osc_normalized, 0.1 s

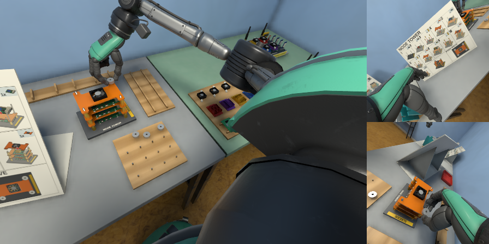R 566 -244 119, 0 1 -100, 24 97 1, 15, tips 15 34 123, 23 64 125, 7 63 125, -10 41 64, -21 40 57. L 383 371 213, 0 0 -100, -88 48 0, 96, tips 15 12 123, 21 -106 124, 4 -106 125, -13 -107 122, -28 -104 102. Base. Head -46 46. Camera 112 -58 483, 38 -50 -78, -71 -70 9

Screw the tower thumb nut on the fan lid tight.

[-0.002, 0.006, 0.001, 0.008, -0.006, -0.291, 0.99, 0.000, 0.000, 0.000, 0.000, 0.000, 0.000, 0.000, 0.000, 0.000, 0.000, 0.000, 0.000, 0.000, 0.000, 0.000, 0.000, 0.000, 0.000, 0.000, 0.000, 0.000, -1.00, 0.000, 0.000, 0.000, 0.000, 0.000, 0.000, 0.000, 0.000, 0.000, 0.000, 0.000, 0.000, 0.000, 0.000, 0.000, 0.000, 0.000, 0.000, 0.000, 0.000]
